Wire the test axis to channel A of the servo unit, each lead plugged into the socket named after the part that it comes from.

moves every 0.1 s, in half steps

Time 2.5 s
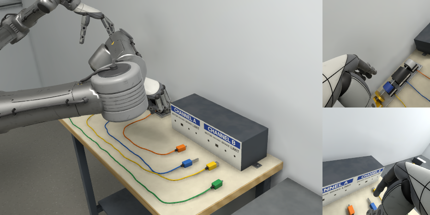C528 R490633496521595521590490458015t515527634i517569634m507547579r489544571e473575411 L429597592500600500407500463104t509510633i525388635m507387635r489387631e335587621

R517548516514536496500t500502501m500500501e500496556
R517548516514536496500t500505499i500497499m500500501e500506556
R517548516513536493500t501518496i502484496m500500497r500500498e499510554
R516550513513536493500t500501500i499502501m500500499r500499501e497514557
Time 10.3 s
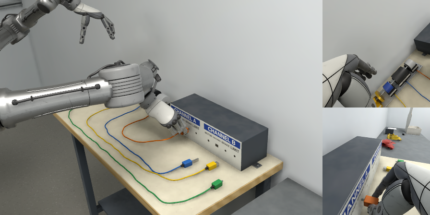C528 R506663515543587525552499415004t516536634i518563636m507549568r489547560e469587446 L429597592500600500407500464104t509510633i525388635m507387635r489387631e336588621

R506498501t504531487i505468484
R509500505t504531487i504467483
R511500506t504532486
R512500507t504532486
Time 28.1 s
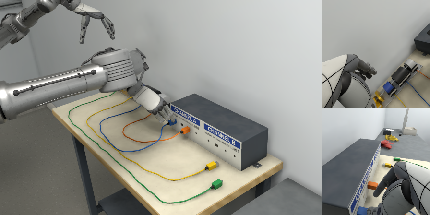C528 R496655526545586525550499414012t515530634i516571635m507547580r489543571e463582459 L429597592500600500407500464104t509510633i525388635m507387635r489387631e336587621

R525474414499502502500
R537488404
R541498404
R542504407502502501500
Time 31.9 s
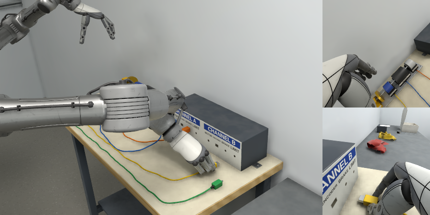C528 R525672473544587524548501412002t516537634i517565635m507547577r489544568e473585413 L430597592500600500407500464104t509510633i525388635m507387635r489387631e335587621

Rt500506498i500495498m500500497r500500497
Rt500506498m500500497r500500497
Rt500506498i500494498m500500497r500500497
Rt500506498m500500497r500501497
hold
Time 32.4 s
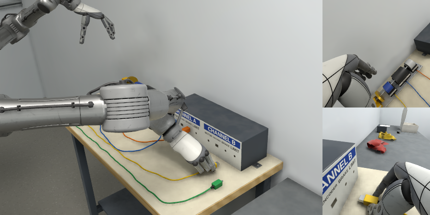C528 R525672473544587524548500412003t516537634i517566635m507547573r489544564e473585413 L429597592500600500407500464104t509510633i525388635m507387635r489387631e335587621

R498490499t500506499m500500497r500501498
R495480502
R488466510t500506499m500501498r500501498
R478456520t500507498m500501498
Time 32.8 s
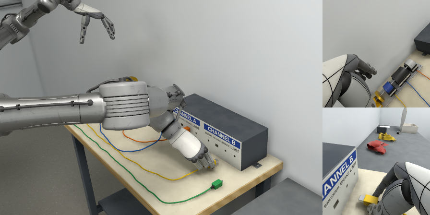C528 R524669475544587524548501412004t516536634i517566635m507547570r489545562e473583413 L430597592500600500407500464104t509510633i525388635m507387635r489387631e335587621

R463452539
R450456557498498499500t500508497i501493498r500501500
R442464567498496499500t500509497i501491498
R440472570t501511497i502489497r500501500
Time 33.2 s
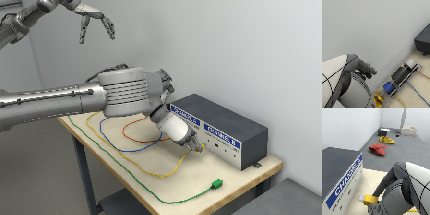C528 R516661484544586524549500413004t516537634i517566635m507548568r489546561e473579421 L429597592500600500407500463104t509510633i525388635m507387635r489387631e335587621

R439482572499496502500t500512496i502487496
R442488576t500507498i501493498m500501499r500500499
R444496577500496500500t500506498i501494498
R446504578t500506498m500500501
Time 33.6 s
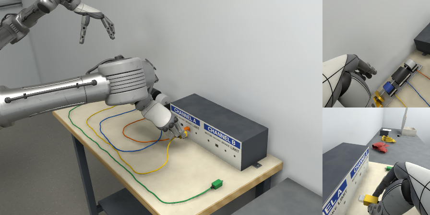C528 R502658502543587525551499414004t516537634i517566635m507549567r489546560e471579435 L429597592500600500407500463104t509510633i525388635m507387635r489387631e336587621

R454512578500498500500t500506498r500500501
R465518574499496502500t500506498
R484522560t500507498i501493498
R503520542t500509498i501491498m500500499
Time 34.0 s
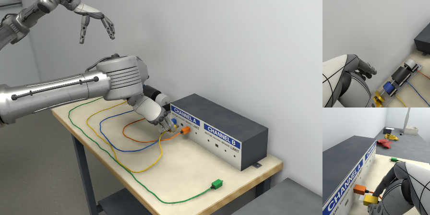C528 R496661517542587525552499415004t516537634i517566635m507548569r489547561e467584450 L429597592500600500407500463104t509510633i525388635m507387635r489387631e336587621

R511512522t500511497i501489497r500500499
R509504509t501512496i502488496
R504500500t500510497i501489497
Rt500506498i501494498
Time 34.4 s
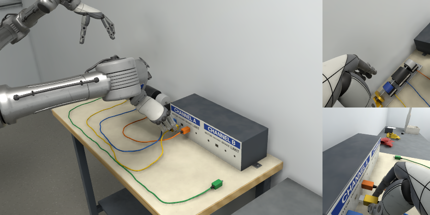C528 R498663521542587525553499415003t516537634i517565635m507548568r489546560e466586453 L430597592500600500407500464104t509510633i525388635m507387635r489387631e336587621

R499498497501500498500t500506498
Rt500506499m500500501
Rt500506498r500500501
Rt500507498
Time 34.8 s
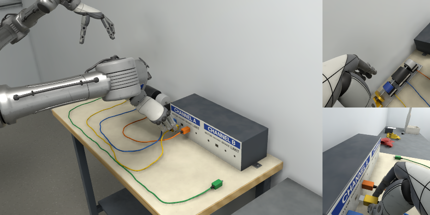C528 R498663521542587525553499415004t516536634i517566635m507548568r489546560e466586453 L429597592500600500407500463104t509510633i525388635m507387635r489387631e336587621

R501498498500502500500t500507498
R503498499t500506498
R504498502500502500500t500506498
R505498503t500506498
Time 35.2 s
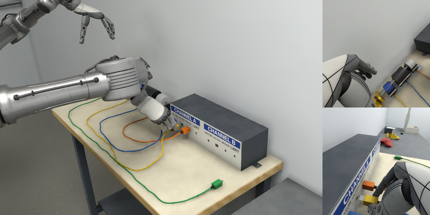C528 R498663522543587525552499414004t516537634i517566635m507548569r489547561e465586454 L429597592500600500407500464104t509510633i525388635m507387635r489387631e336587621

R505498503t500506498
R504498502t500506498
R502498501t500506499
R503498499t500506499
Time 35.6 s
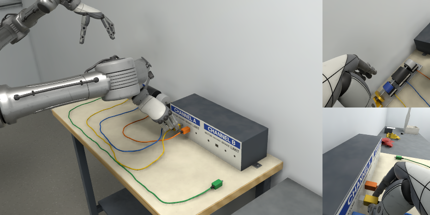C528 R499663523543587524551499414004t516536634i517566635m507548569r489546561e465586455 L429597592500600500407500464104t509510633i525388635m507387635r489387631e336587621

Rt500506499
R501498498t500507498
Rt500508498i501492498
Rt500510497i501490497r500500499
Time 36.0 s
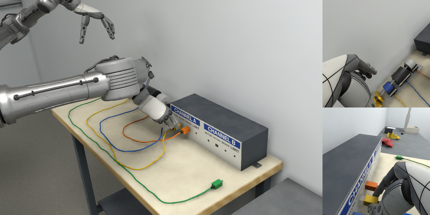C528 R500663523543587525552499414004t516537634i517566635m507548569r489547561e465586455 L429597592500600500407500464104t509510633i525388635m507387635r489387631e336587621

Rt500514495i502486495
R501498498t502523491i504477491r499500500
R503498499t503531487i506470486
R504498502t503530487
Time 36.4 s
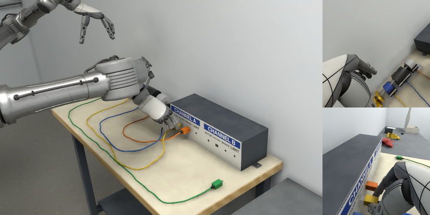C528 R500663523543587524552499414002t517538633i517565635m507548569r489546561e465586455 L429597592500600500407500464104t509510633i525388635m507387635r489387631e336587621

R507498504t503531486i506470485m500500499
R511500506t503530486r501500499
R511500506t503530486
R511498506t502530487
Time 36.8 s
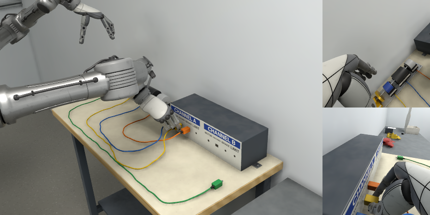C528 R501663524543587524551499414002t517539633i517565635m507548568r489546560e465587456 L429597592500600500407500464104t509510633i525388635m507387635r489387631e336587621

R512498507t502529487i506469485
R514500507t502530487
R514500507t504531486i506470486
Rt504531486
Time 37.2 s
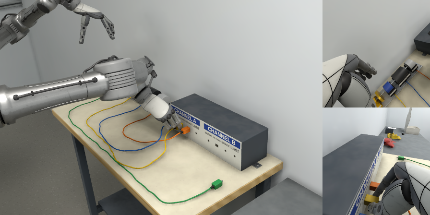C528 R502663524542587524551499414002t517539633i517565635m507548568r489546560e464587457 L429597592500600500407500464104t509510633i525388635m507387635r489387631e336587621

Rt503530486
Rt503530486
Rt503530486
Rt503530486
R504498500t503530487
R499498497t503530487
R497498496t503530486
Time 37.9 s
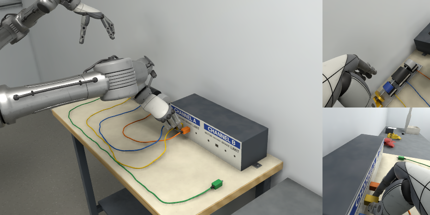C528 R502663524543587524552499414002t517539633i517565635m507548568r489546560e464587457 L429597592500600500407500463104t509510633i525388635m507387635r489387631e336587621

R497496496t503530486
R497496496t503530486
Rt504530486
Rt504531486
Rt502524490i504477490m500501500
Rt502524490i504476490
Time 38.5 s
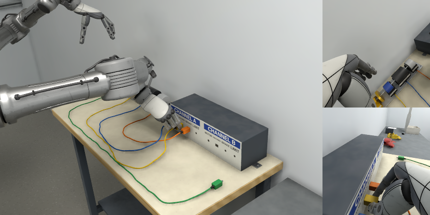C528 R502663524543587525552499414002t517538633i517565635m507549567r489546560e465586456 L430597592500600500407500463104t509510633i525388635m507387635r489387631e336587621

R499498497t502523491
R501498498t501518494i503482494
Rt500506498i501494498
R501498498t500500499i500501500
Rt500500499
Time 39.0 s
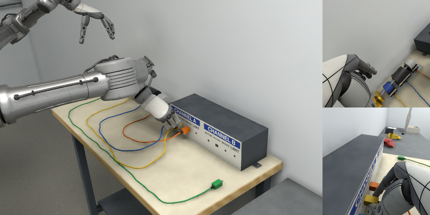C528 R502663524543587524551499414005t516536633i517567635m507549568r489546560e464586456 L429597592500600500407500464104t509510633i525388635m507387635r489387631e336587621

R500498500t500500499i500501500
Rt500500501
Rt500498500i500502499
Ri500502499
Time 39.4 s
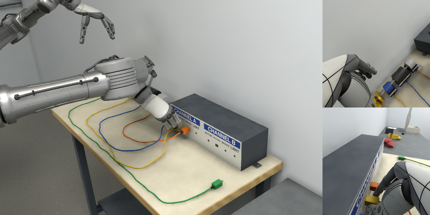C528 R502663524543587524551499414007t516535634i517568635m507549568r489546560e464587457 L429597592500600500407500464104t509510633i525388635m507387635r489387631e336587621

Ri500502500
Rt500497500m500499503r500499503
Ri500499501
R497496496r500499502
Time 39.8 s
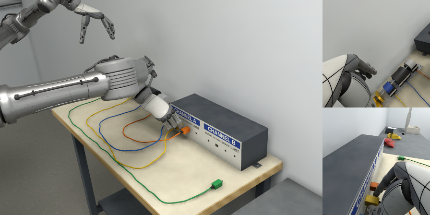C528 R502663524543587524551499414009t516534633i517570635m507548570r489546562e464586457 L429597592500600500407500464104t509510633i525388635m507387635r489387631e336587621

R494488494t500497501
R489480490
R489466474
R491458457t500498500i500502500m500500502r500499504
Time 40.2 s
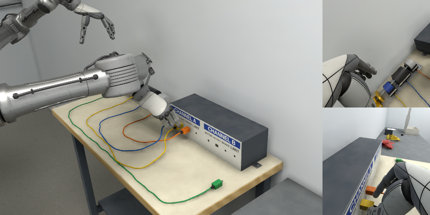C528 R500658521543587525552499414011t515531634i517569636m507548570r489545563e466583454 L429597592500600500407500464104t509510633i525388635m507387635r489387631e336587621

R501462430i500503500r500499506
R514472410m500497505r500499506
R524482399502500501500m499498505r500499504
R529492398500498500500m499499504r500499503
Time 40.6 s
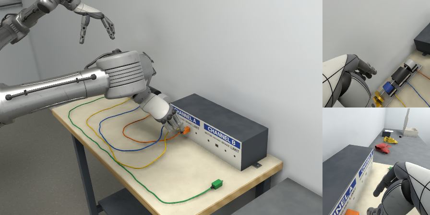C528 R504653503543587526552500415013t515530634i517572636m507546576r489543570e471577438 L430597592500600500407500464104t509510633i525388635m507387635r489387631e336587621

R530500400m500500503
R532502401
R533506402500500500500m500500502
R534510401502498501500m500501502
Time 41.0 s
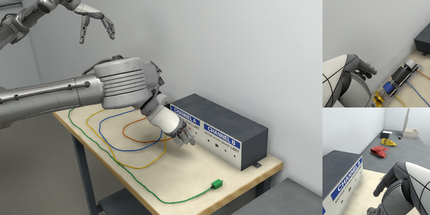C528 R510655483543587526553499415013t515530634i517572636m507546578r489543571e473574419 L429597592500600500407500464104t509510633i525388635m507387635r489387631e335587621

R534512401
R533514402
R534520405500498500500
R534524409
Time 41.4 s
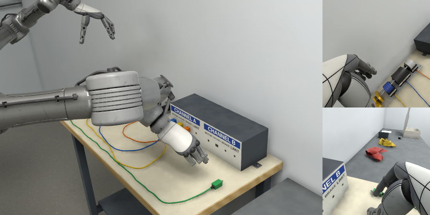C528 R517658465542587527554500416013t515530634i517572636m507546579r489543571e471573400 L429597592500600500407500464104t509510633i525388635m507387635r489387631e335587621

R529528420
R522530437m499501501
R514526460
R506520480
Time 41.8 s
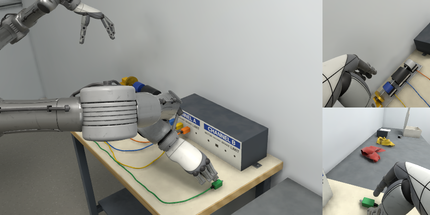C528 R522664452542587528555500416014t515530634i517572636m506547580r489543571e470576390 L430597592500600500407500464104t509510633i525388635m507387635r489387631e335587621

R502510492
hold
hold
hold
R504508493
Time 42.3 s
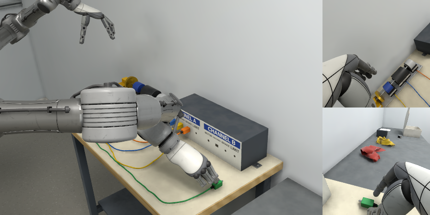C528 R523666451542587527555500416014t515530634i517572636m506547580r489543571e469576390 L430597592500600500407500464104t509510633i525388635m507387635r489387631e335587621

R509518487
R512526490
R514526499
R510522503
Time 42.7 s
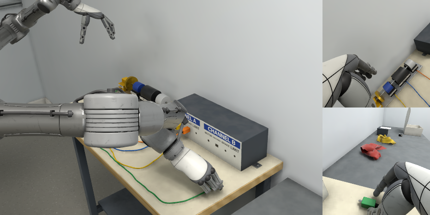C528 R526671450542587527554500416014t515530634i517572636m506547580r489543571e470580390 L430597592500600500407500464104t509510633i525388635m507387635r489387631e335587621

R505514503
hold
R500500500t500499501
Ri500498500
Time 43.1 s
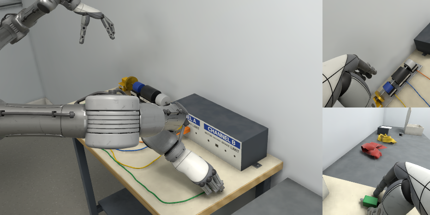C528 R526672451542587527555500416013t515530634i517572636m506547580r489543571e470581391 L429597592500600500407500464104t509510633i525388635m507387635r489387631e335587621

Rt501503501i500495500
Rt501504500
Rt501505500i500494500
Rt501505500i500494500
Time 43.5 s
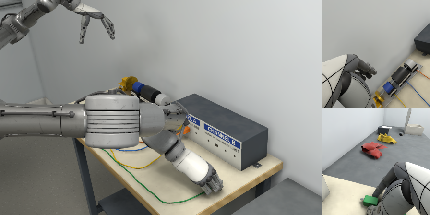C528 R526672451542587528555500416007t516533634i517566636m506547580r489543571e470581391 L429597592500600500407500464104t509510633i525388635m507387635r489387631e336587621

Rt501505500i500494500
Rt501505500
Rt501507498i501493498m500500499
Rt501513495i502487495m500500496r500500497
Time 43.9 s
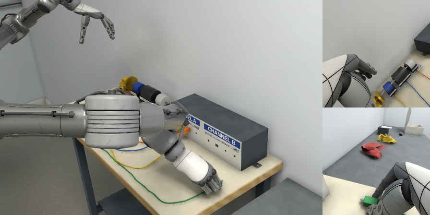C528 R526672451542586528555500416005t516534635i517563636m506547580r489543571e470581391 L429597592500600500407500464104t509510633i525388635m507387635r489387631e336587621

Rt502519494i503482493
Rt502519494i503484494m500500497r500500497
Rt502519494i503484494m500500497r500500497
Rt502519494m500500497r500500497
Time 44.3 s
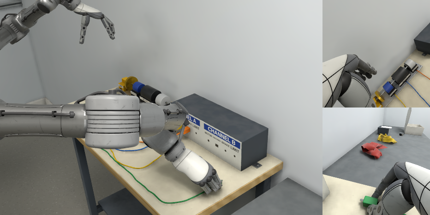C528 R526672451542587528555500416004t516535634i518562635m506548575r489543567e470581391 L429597592500600500407500464104t509510633i525388635m507387635r489387631e336587621

Rt502519494m500500497r500500497
Rt502519494m500500497r500501497
Rt502519494m500500497r500501497
R498492499t502519494m500500497r500501497
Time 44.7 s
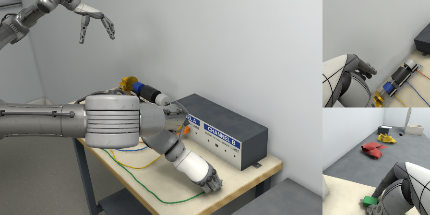C528 R526672451542587528555500416004t516535634i518562636m506548572r489544563e470581391 L429597592500600500407500464104t509510633i525388635m507387635r489387631e336587621

R494484506t502519494m500500497r500501498
R487472525t502516495i502486495m500500497
R476468546t501511497i501491497m500501497r500501499
R464468569500502500500t501509498i500493498r499502499
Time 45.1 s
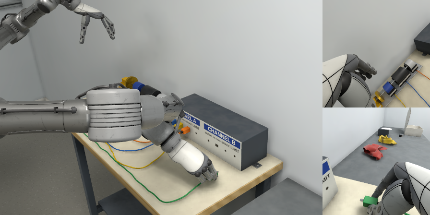C528 R524668456542586527555500416004t516535634i518562636m507548569r489545561e471579394 L430597592500600500407500463104t509510633i525388635m507387635r489387631e336587621

R459470587
R457476595t501510497i501491497
R456482597500502500500t501509497i501492497
R457486599m500500501
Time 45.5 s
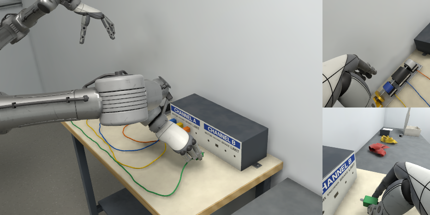C528 R514663478542587527553500415005t516535634i517563636m507549568r488547560e473579410 L430597592500600500407500463104t509510633i525388635m507387635r489387631e336587621

R459490598500502500500t501509498
R464494599t501509498
R473498594t501509498i502490497
R489504576500500500500t501511497i502489497
